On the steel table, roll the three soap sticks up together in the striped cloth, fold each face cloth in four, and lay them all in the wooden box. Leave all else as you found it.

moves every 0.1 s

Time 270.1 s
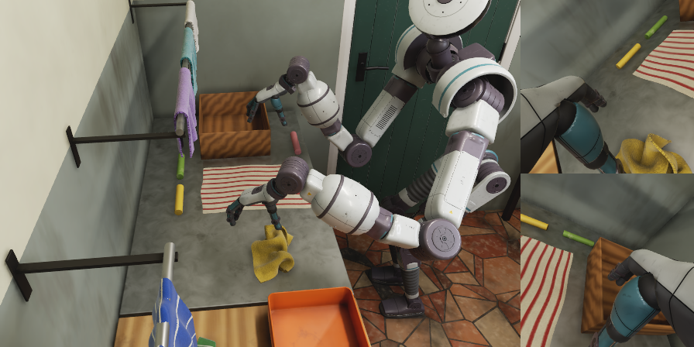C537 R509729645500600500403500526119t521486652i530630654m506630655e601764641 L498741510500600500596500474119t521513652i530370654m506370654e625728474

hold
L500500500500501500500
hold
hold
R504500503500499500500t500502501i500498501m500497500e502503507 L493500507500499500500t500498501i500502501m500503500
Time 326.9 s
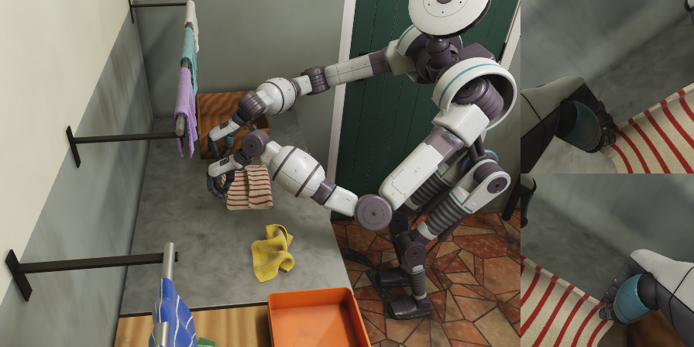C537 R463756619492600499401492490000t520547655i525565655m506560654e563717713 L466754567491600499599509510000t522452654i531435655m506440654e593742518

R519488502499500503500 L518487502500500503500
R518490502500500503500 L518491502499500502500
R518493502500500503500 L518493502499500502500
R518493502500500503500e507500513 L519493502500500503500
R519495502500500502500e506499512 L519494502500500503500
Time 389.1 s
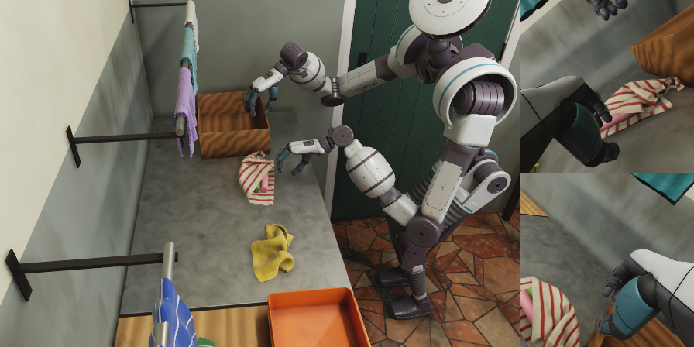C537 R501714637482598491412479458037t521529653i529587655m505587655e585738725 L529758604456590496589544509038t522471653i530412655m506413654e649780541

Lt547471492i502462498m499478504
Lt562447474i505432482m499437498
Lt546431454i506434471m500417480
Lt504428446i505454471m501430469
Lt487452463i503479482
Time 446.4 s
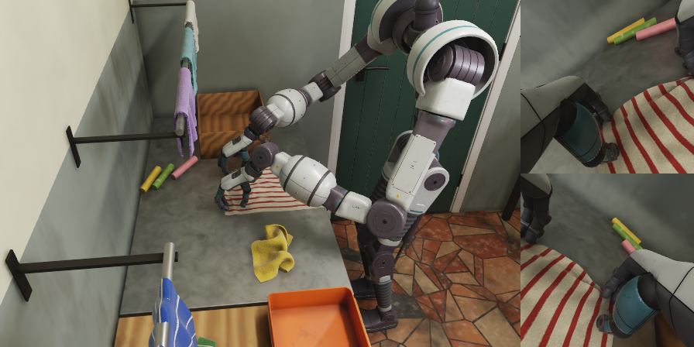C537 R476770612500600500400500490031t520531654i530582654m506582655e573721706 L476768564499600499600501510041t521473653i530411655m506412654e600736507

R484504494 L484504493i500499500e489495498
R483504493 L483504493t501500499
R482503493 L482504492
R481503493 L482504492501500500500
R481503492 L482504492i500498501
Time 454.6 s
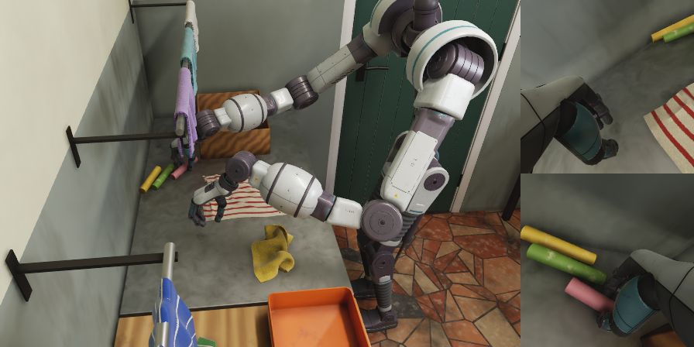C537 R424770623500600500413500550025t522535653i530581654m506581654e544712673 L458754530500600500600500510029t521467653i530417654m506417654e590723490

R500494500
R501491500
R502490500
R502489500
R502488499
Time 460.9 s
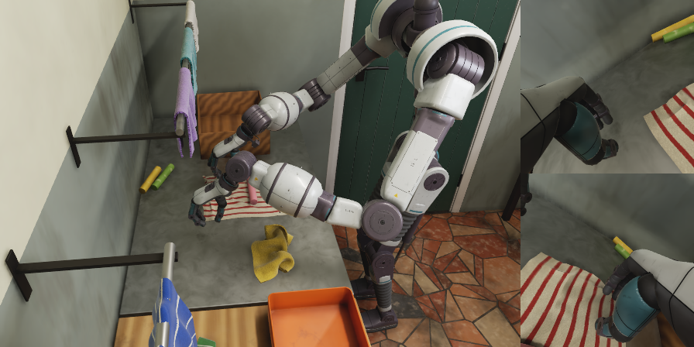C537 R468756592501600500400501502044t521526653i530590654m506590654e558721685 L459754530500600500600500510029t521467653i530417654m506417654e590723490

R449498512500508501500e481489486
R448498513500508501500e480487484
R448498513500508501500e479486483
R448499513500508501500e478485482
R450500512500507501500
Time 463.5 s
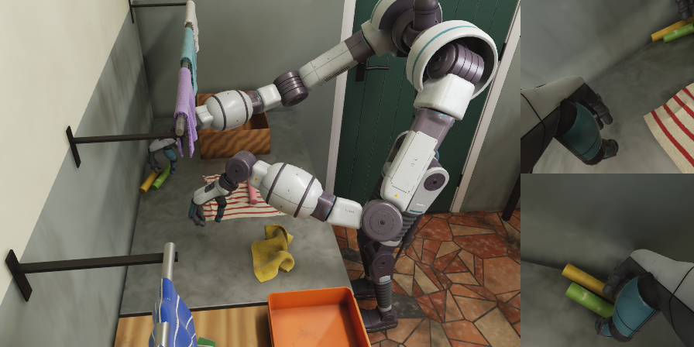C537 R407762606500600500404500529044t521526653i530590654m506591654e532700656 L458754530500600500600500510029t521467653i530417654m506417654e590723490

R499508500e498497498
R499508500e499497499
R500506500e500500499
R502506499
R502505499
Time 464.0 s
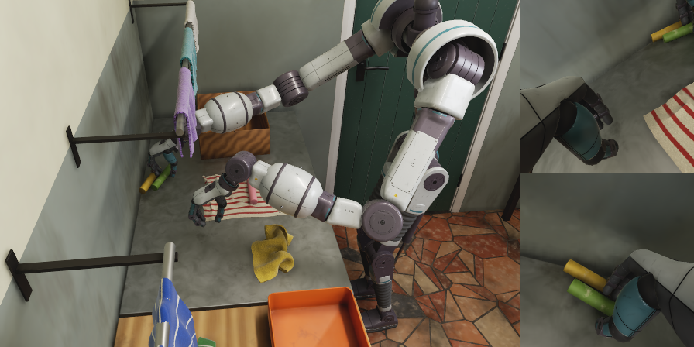C537 R407766606500600500404500529043t521526653i530590654m506590654e532700655 L459754530500600500600500510029t521467653i530417654m506417654e590723490

R501502499
R502504499
R503505499
R503505499
R503506500
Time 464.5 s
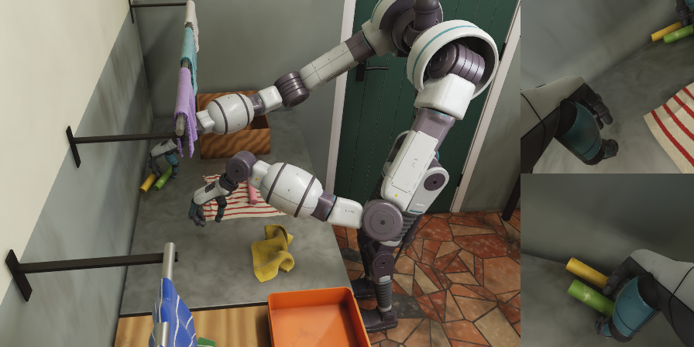C537 R408767605499600500404500529043t521526653i530590654m506590654e533700656 L459754530500600500600500510029t521467653i530417654m506417654e590723490

R503506500
R503507500
R503507500
R502507500m500501501
R501506500
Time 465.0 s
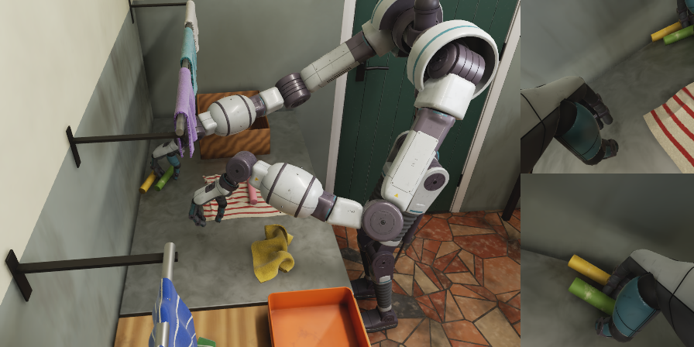C537 R409768605499600500404498529043t521526653i530590654m506589654e534702656 L459754530500600500600500510029t521467653i530417654m506417654e590723490

hold
R500505501
hold
Rm500503501
Rm500501501
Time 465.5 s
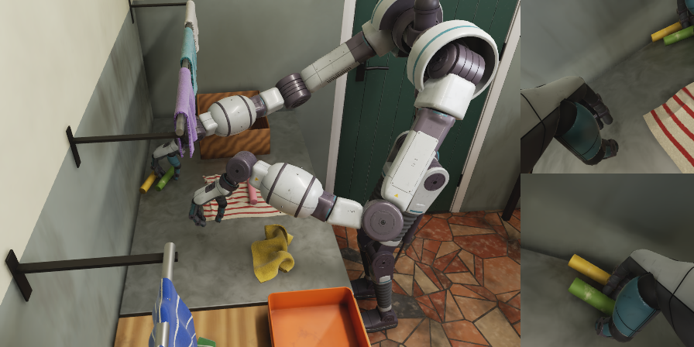C537 R409768605498600501404498529043t521526653i530590654m506589654e534702656 L459754530500600500600500510029t521467653i530417654m506417654e590723490

R500505501t500503500i500496500m500497500
R502505500t500507500i500493500m500496500
R503504500t500510500i500491500m500501500
R503500499t500501500i500501500m500501500
Rt501501499i500501499m500499499
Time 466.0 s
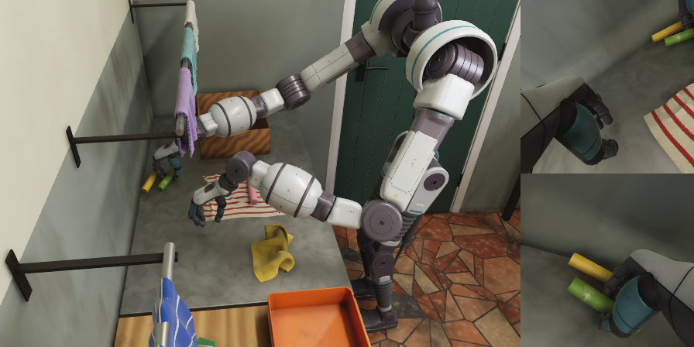C537 R410769605500600500404500529031t521534653i530583655m506587654e535703657 L458754530500600500600500510029t521467653i530417654m506417654e590723490

Rt501507498i500496498m500493499
Rt501508499i500494499
hold
hold
Rt500505499i500496500m500498500
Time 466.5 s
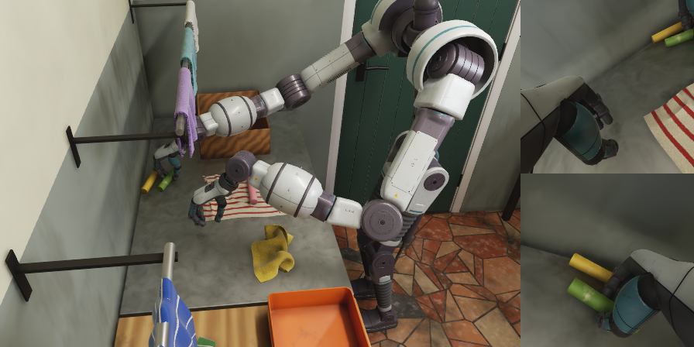C537 R411769604500600500404500529025t522536652i530582654m506582654e535703657 L458754530500600500600500510029t521467653i530417654m506417654e590723490

Rm500497500
Rt500506499i500495499
Ri500494499m500496499
hold
hold
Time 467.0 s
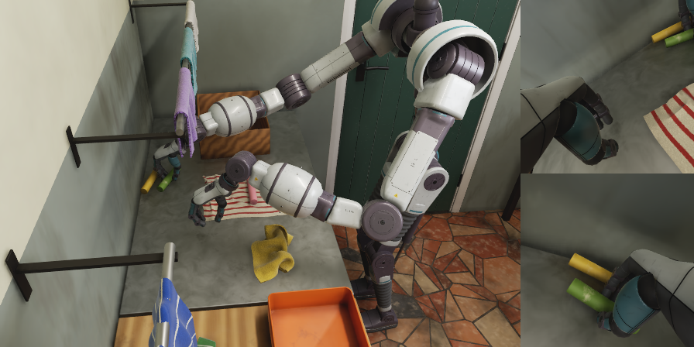C537 R411769605500600500404500529025t522536653i530581654m506581654e535703657 L458754530500600500600500510029t521467653i530417654m506417654e590723490

R501499500
R502496500
R502492500t500508498
R502489500
R503488499
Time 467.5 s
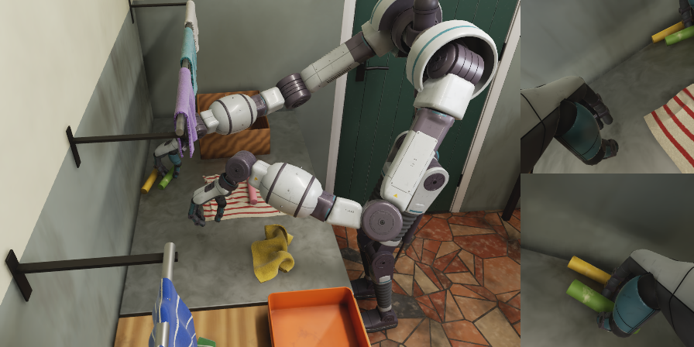C537 R412765605500600500404500529025t521535653i530581654m506580654e535703658 L458753530500600500600500510029t521467653i530417654m506417654e590723490

R506489498
R513487494500498500500
R522487490500495500500
R531488486500493500500e511511519
R536489485500492499500e513512520
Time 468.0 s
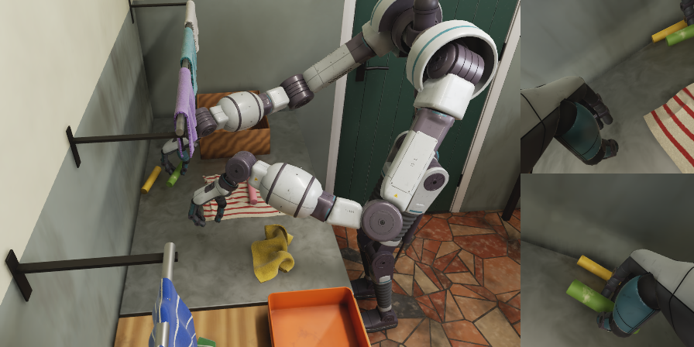C537 R422759600499600500402499522025t521536653i530581654m506580654e539707665 L458754530500600500600500510029t521467653i530417654m506417654e590723490

R540492484500491499500e515514519
R541497485500491499500e516515518
R544500485500491499500e517515518
R547501485500491499500e519514518
R551502484500491499500e520514518
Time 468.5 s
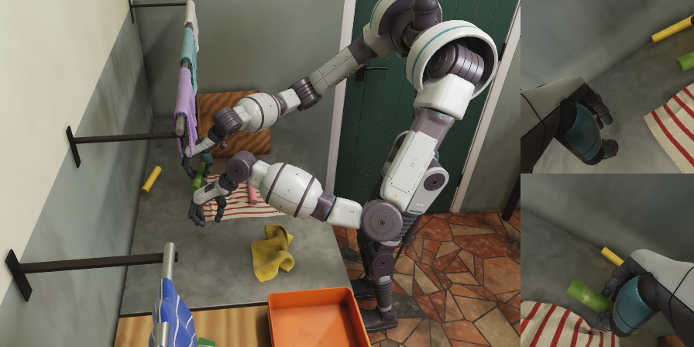C537 R446757592499600500400499506025t521536653i530581654m506580654e548715675 L458754529500600500600500510029t521467653i530417654m506417654e590723490

R552501485500490499500
R551503486500491499500
R547502487500492499500t501509498
R542503489500494499500
R536504493500495499500e513507510
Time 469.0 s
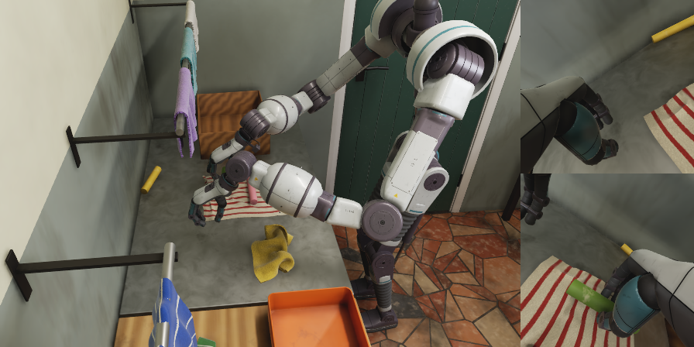C537 R470758585499600500400499492025t522536653i530581655m506580654e558722683 L458754530500600500600500510029t521467653i530417654m506417654e590723490

R529508495e511506509
R521511497
R514516499
R508516500
R504513500
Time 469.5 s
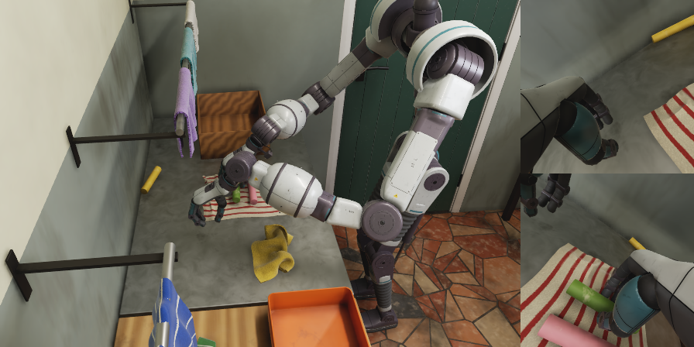C537 R479765584500600500400500490025t522536653i530581655m506580654e564725685 L458754530500600500600500510029t521467653i530417654m506417654e590723490

R502510500
R500507500
R499506500
R500505500
R500503500
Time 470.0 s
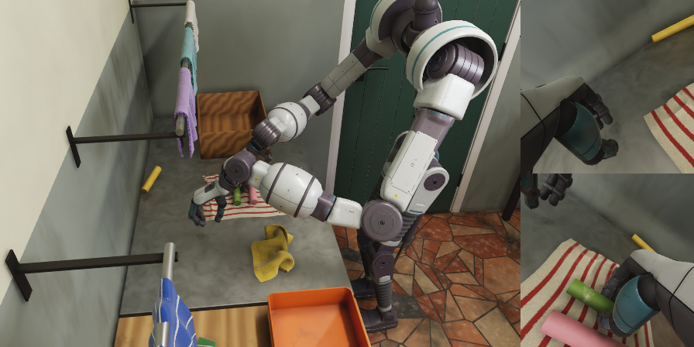C537 R479768584500600500400500490025t522536653i530581655m506580654e565726685 L458754530500600500600500510029t521467653i530417654m506417654e590723490

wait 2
R500502500t501506499
Rt500502500i500499500m500499500
Rt500499500i500501500m500501500
hold
Rt500499500i500501500m500501500
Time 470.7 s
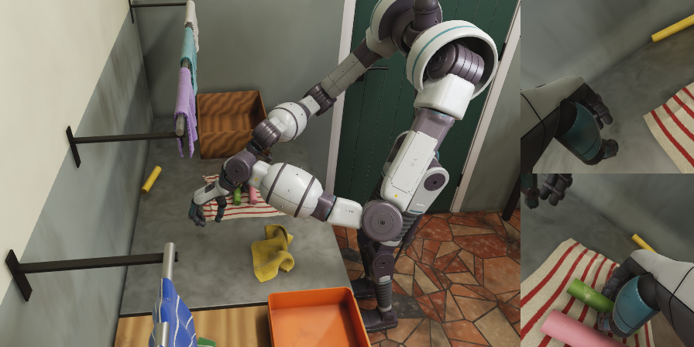C537 R479769584500600500400500490027t521534653i530582655m506581654e566726685 L459754530500600500600500510029t521467653i530417654m506417654e590723490

Ri500501500m500501500
Rt500497500i500503500m500503500
Ri500503500m500503500
Rm500503500
Rm500502500
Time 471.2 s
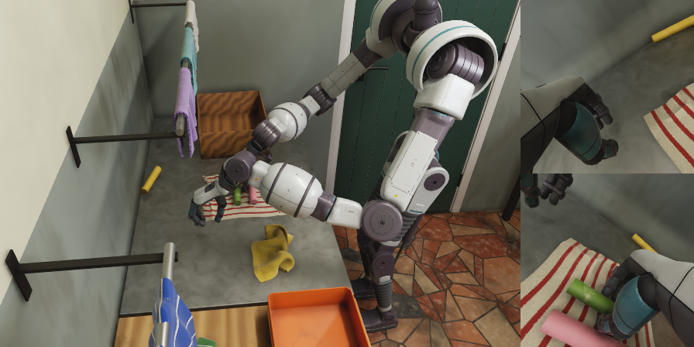C537 R479769584500600500400500490034t521531653i530585655m505585654e566726685 L458754530500600500600500510029t521467653i530417654m506417654e590723490

Rt500499500
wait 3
R500497500t500496500i500504500m500503500
R500494500t500493500i500507500m500507500
R500491500t500490500i500510500m500510500
R500489500t500489500i500510500m500511500
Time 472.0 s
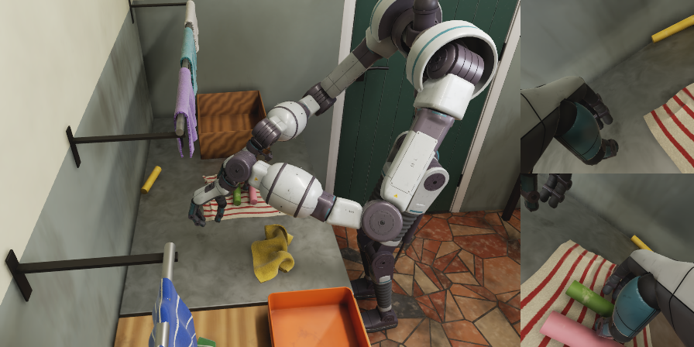C537 R479767584500600500400500490048t521524653i530593655m505593654e565726685 L458754530500600500600500510029t521467653i530417654m506417654e590723490

R500488500t500489500i500511500m500511500
R498486501t500489500i499511500m500510500
R490484502500501500500t500489500i499511500m500510500e490492500
R480481505500503501500t500489500i500510500m500511500
R471484507500504501500t501489500i500510500m500511500
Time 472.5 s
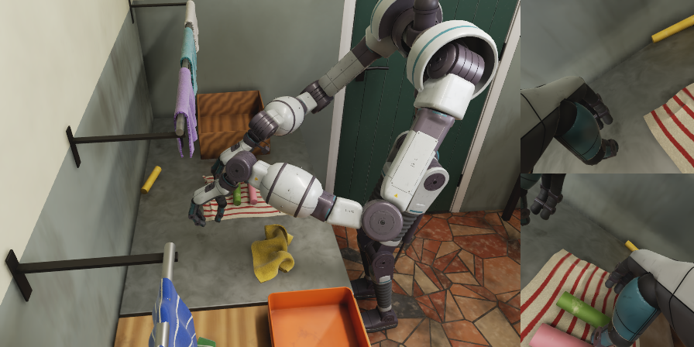C537 R475758585499600500400499492083t521506653i530610655m505610655e561723685 L458753530500600500600500510029t521467653i530417654m506417654e590723490

R467490508500505501500t501489500i500511500m500511500
R463494510500505502500t500490500i500510500m500509500
R460495512500505502500
R456498515500506502500t500497500e483488493
R453498516500506502500e482487493
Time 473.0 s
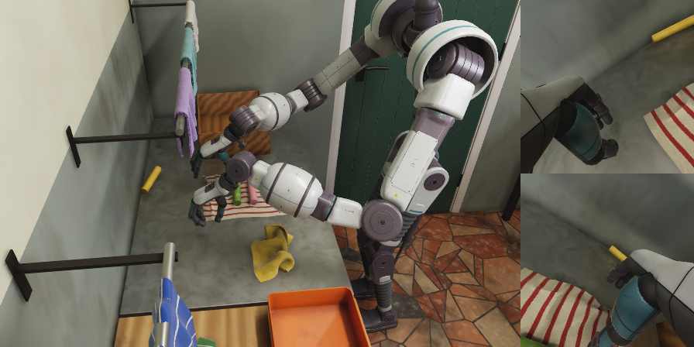C537 R455755591497600500400497502110t521493653i530624655m505622655e553718681 L459754530500600500600500510029t521467653i530417654m506417654e590723490

R452499517500506502500e482487491
R451499517500506503500e483487489
R452498517500506503500e483486487
R454498516500506503500e483486486
R458500514500505503500e484486486
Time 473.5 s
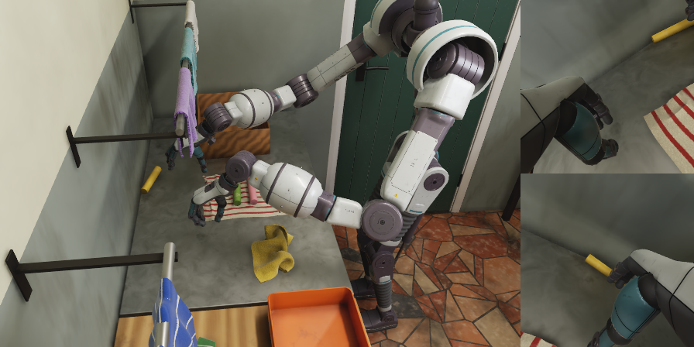C537 R429754600494600501401494513110t521493653i530624655m505623655e544711674 L458754530500600500600500510029t521467653i530417654m506417654e590723490

R462500512501504502500e485487487
R468499510501503502500e487488488
R475500507500502502500
R480501505500502502500
R483503504500502502500
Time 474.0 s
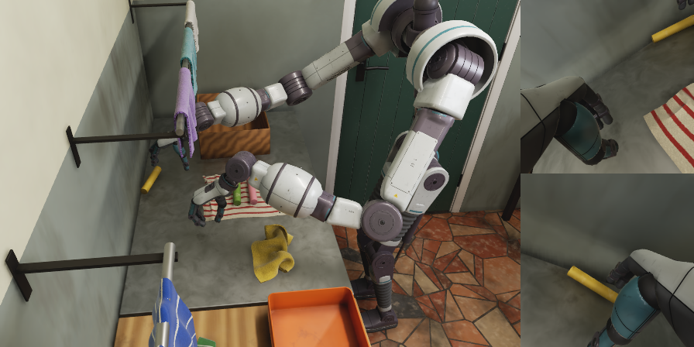C537 R413754605492600502402492518110t521493653i530624655m505623655e537704667 L458754530500600500600500510029t521467653i530417654m506417654e590723490

R486506503
R487508502
R488508502501500502500
R491508502
R494507501500501501500
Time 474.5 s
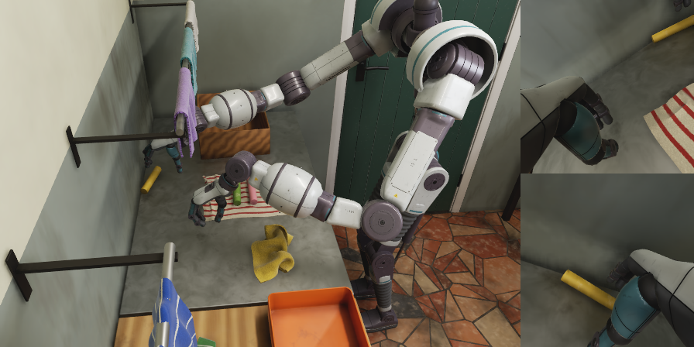C537 R406758606490600502402490519110t521493653i530624655m505623655e535702663 L458754530500600500600500510029t521467653i530417654m506417654e590723490

R496505500
R497502500
R499501501
hold
hold
R500500500
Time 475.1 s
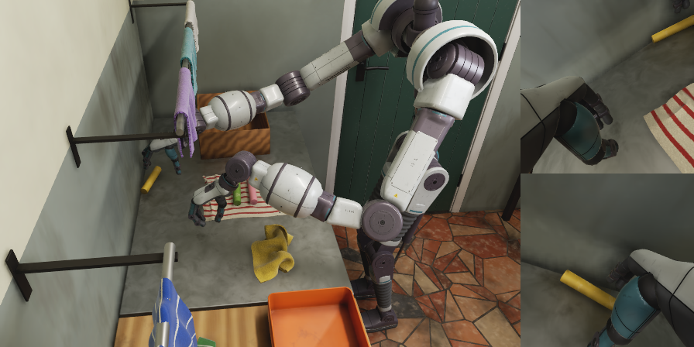C537 R405760606490599502402490520110t521493653i530624655m505623655e534702662 L458754530500600500600500510029t521467653i530417654m506417654e590723490

hold
R500502500
R499504500
R499507500
R499508499
R499510499
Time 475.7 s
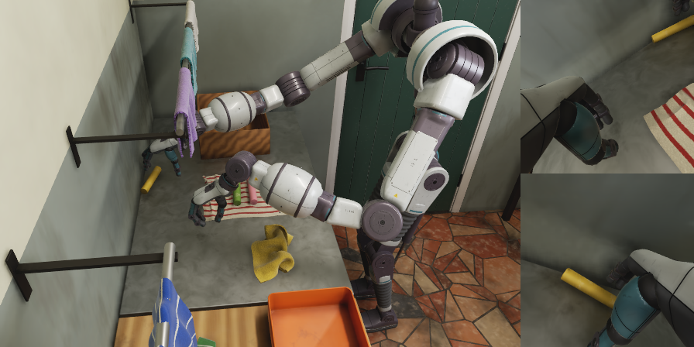C537 R405762606490599502402490520110t521493653i530624655m505623655e534702661 L458754530500600500600500510029t521467653i530417654m506417654e590723490

R499510500
R499509500
R499508499
R499507499
R499506499
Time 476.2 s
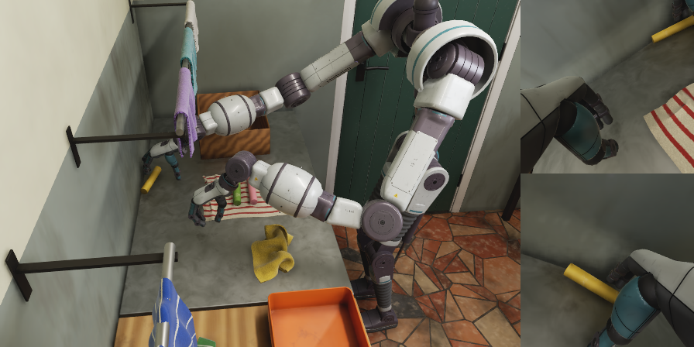C537 R404767606490599502402490520110t521493653i530624655m505623655e534703658 L458754530500600500600500510029t521467653i530417654m506417654e590723490

hold
hold
hold
R500500501
hold
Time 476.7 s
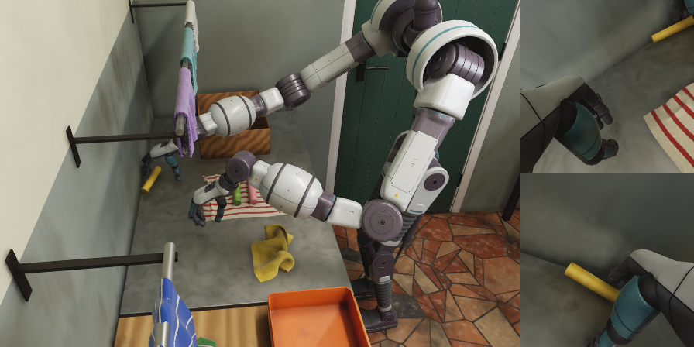C537 R404768606490599502403490520110t521493653i530624655m505623655e534703658 L458754530500600500600500510029t521467653i530417654m506417654e590723490

R500500501
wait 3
Rt500504500i500497500m501497500
Rt500508500i500494500m501493500
R500500499t500510500i500492500m500490500
Rt500510500i500491500m500490500
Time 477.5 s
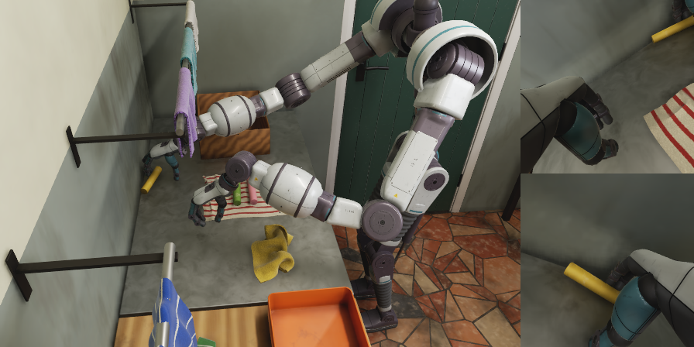C537 R404768606490599502403490520092t522502653i530616655m506614655e534703658 L458754530500600500600500510029t521467653i530417654m506417654e590723490

R500500499500500499500t500510500i500490500m500501500
R500501499t500511500i500490500
R500500498t500511500i500503500
R500501498500500499500t500510500
R500500498t500510500
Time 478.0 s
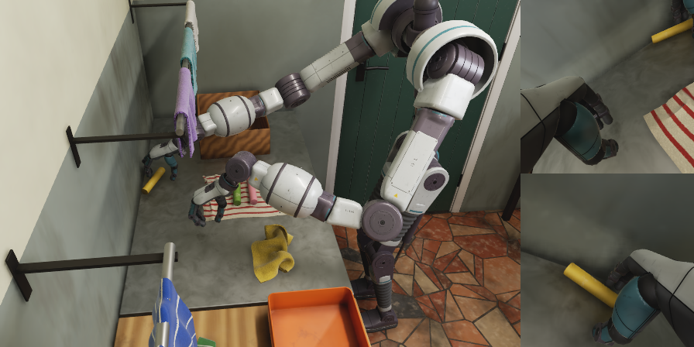C537 R404768605492600502402491520076t522518653i530613655m506617655e534702657 L459754530500600500600500510029t521467653i530417654m506417654e590723490

R500500497499500499500t500509500
R500500497499500499500t500508500i500502500
R499500497500500498500t500507500
R499501496500500498500t500507500
R500501495500500498500t500506500i500502500
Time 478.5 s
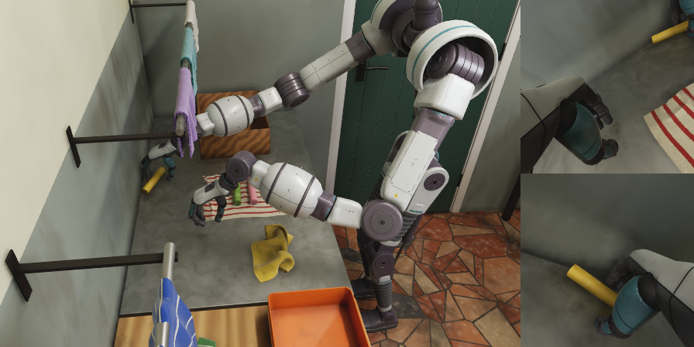C537 R404768603494600501402494520065t522530653i530615655m506617655e533701655 L458754530500600500600500510029t521467653i530417654m506417654e590723490

R500501496500500498500t500507500
R499500496499500498500t500497500i500499500m500498500
R499500497t500499499i500495500m500496500
R499501497500500499500t499499500i500499500m500497500
R500501497500500498500t500502500i500498500m500495500
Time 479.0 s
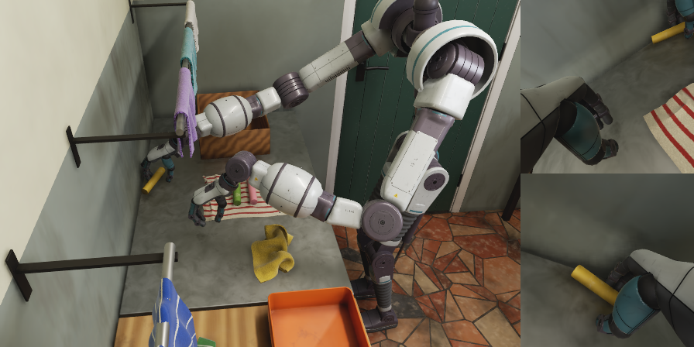C537 R404769602497600501402497520061t521532653i530614655m506614655e532699652 L458754530500600500600500510029t521467653i530417654m506417654e590723490

R500500497t500505500i500495499m500493500
R500500498t500499500i500491499m500491500
R500501498500500499500t499500500i500490500m500490500
Ri500490500m500489500
R499500499i500490500m500489500
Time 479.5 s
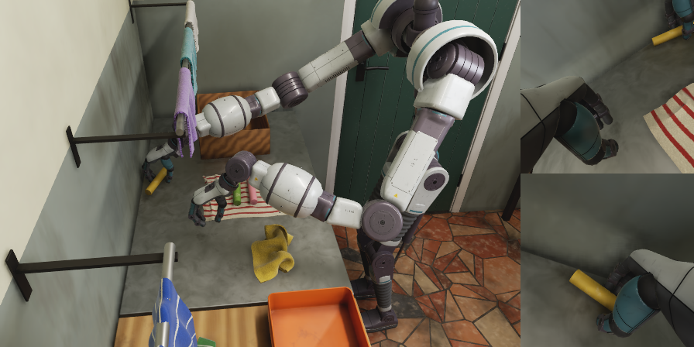C537 R404769600499600500402499520046t521533653i530600654m506598655e531698650 L458754530500600500600500510029t521467653i530417654m506417654e590723490

R499501500t500501500i500489500m500489500
R499501499500500499500i500489500m500489500
Rt501502500i500489500m500489500
Ri500489500m500495500
Rt500502500i500495500m500495500
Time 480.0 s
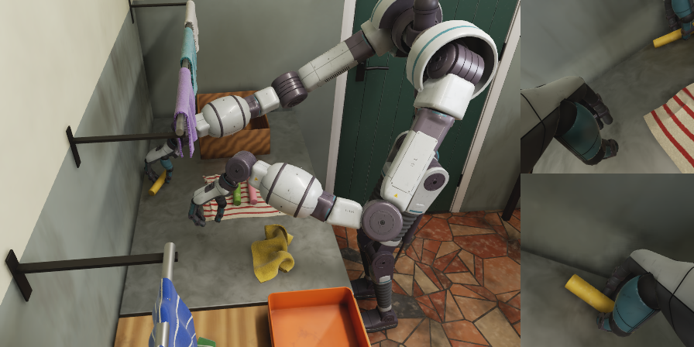C537 R403769600500600500402500520029t521534653i530583655m506584655e530697649 L458754530500600500600500510029t521467653i530417654m506417654e590723490

Rt500499500i501500500m500499500
Rt500502499i500499499m500499499
Rt501506498i500496499m500499499
Rt501508498i500495499m500498499
Ri500495499
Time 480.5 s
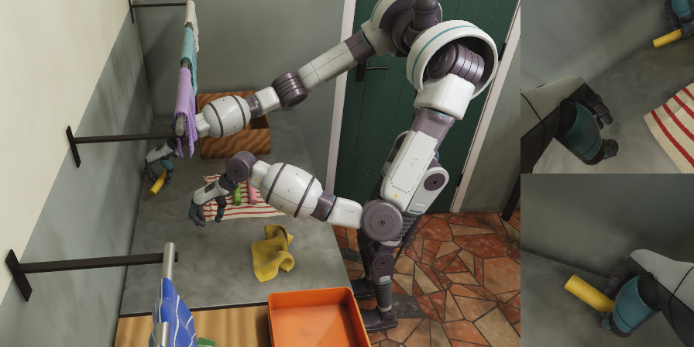C537 R403769600500600500402500520026t522536653i530583654m506582654e530697649 L458754530500600500600500510029t521467653i530417654m506417654e590723490

Ri500495499m500497499
hold
Rt500507499
hold
Ri500495499
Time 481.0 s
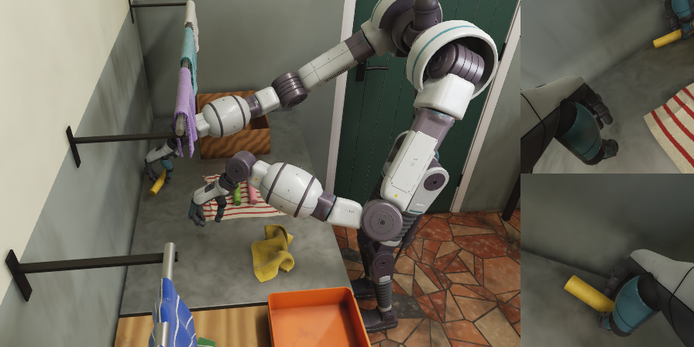C537 R403769600500600500402500520026t521536653i530582654m506582654e530697649 L458754530500600500600500510029t521467653i530417654m506417654e590723490

hold
hold
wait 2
R500500499t501508498i499494499m500496499
hold
hold
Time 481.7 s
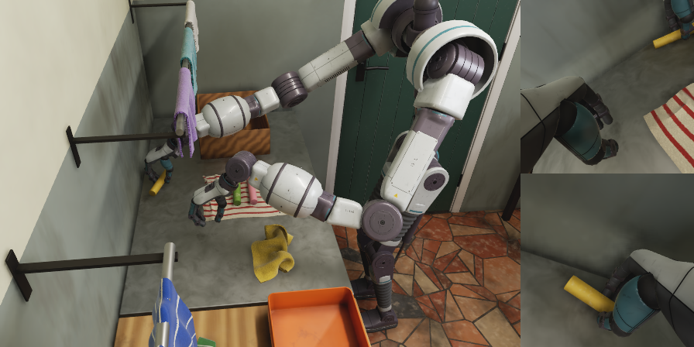C537 R403769600500600500402500520025t521536653i530582654m506581654e530697648 L458754530500600500600500510029t521467653i530417654m506417654e590723490

hold
R501498500
R502495500
R503492499
R503490499e500500509
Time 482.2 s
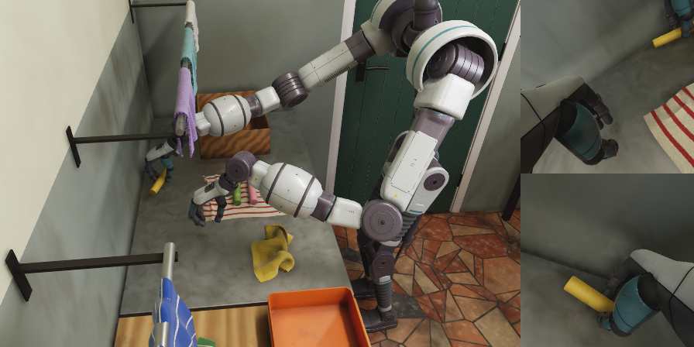C537 R404767600500600500402500520025t521536653i529582655m506581654e531698650 L458754530500600500600500510029t521467653i530417654m506417654e590723490

R505489499e500501510
R507489499e502503510
R511488496499499500500
R517487494500498500500
R526488491500496499500
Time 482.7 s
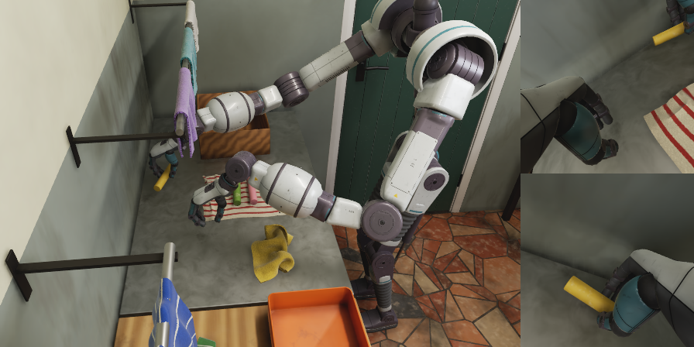C537 R411761598500600500402499518025t521536653i529582655m506581654e533700656 L458754530500600500600500510029t521467653i530417654m506417654e590723490

R532487488500494499500
R536490488500494499500
R539492486500494500500
R541497487500493499500e517516521
R543500487500492499500e517515521
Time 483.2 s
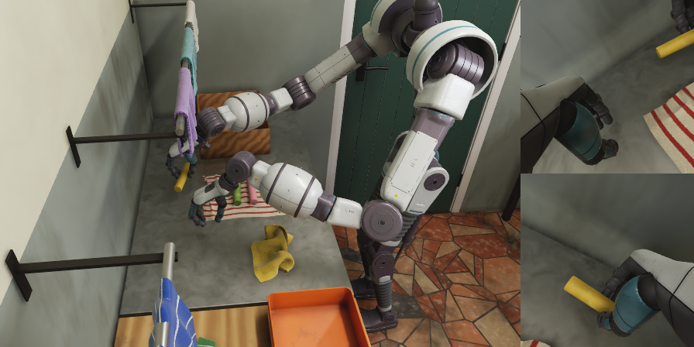C537 R431757591499600501400499506025t521536653i529582655m506581654e541710667 L459754529500600500600500510029t521467653i530417654m506417654e590723490

R546501488500492499500e519515521
R549501487499491499500e520516520
R549502488500492499500e520514518
R546504489500493499500e518513516
R538503491500494499500
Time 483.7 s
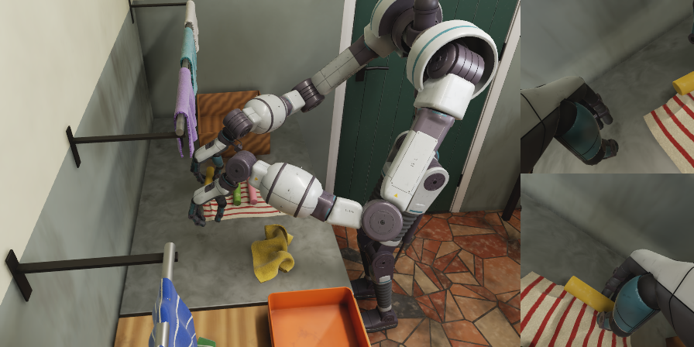C537 R455757585499600500400499492025t521536653i529582655m506581654e551718677 L458754530500600500600500510029t521467653i530417654m506417654e590723490

R530506495
R522510497
R517515498
R511517499500499499500
R505514499
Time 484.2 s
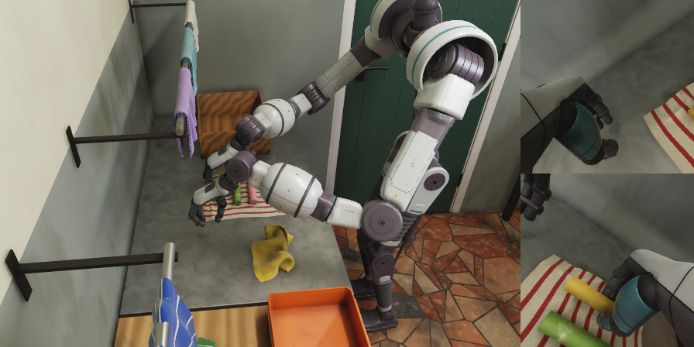C537 R465764584500600500401500490025t521536653i529582655m506581654e558722680 L459754530500600500600500510029t521467653i530417654m506417654e590723490

R502511500
R501509500
R500507500
R499505500
R500504500
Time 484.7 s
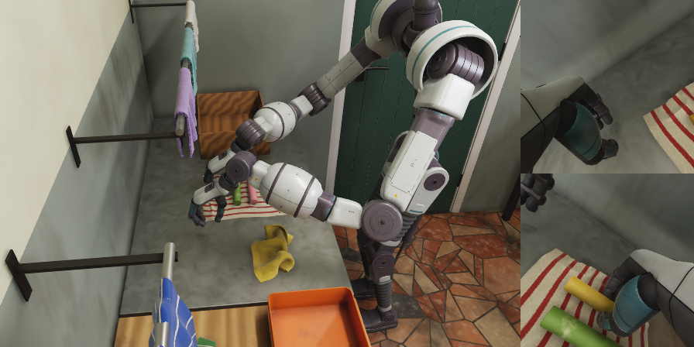C537 R465768584500600500401500490025t521536653i529582655m506581654e559723680 L458754530500600500600500510029t521467653i530417654m506417654e590723490

R500503500
hold
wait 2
Ri500495499m500498500
Rt501502499i500499499m500501500
Rt500496500i500503500m500504500
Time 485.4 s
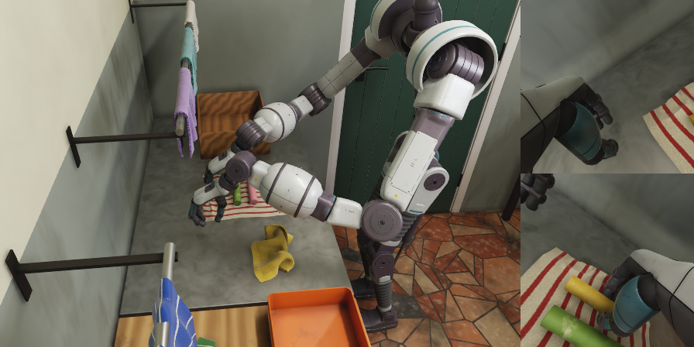C537 R465769584500600500401500490026t521535653i530582655m506581654e559724680 L458754530500600500600500510029t521467653i530417654m506417654e590723490

Rt500494500i500504500m500505500
Ri500504500
Ri500502500
hold
hold
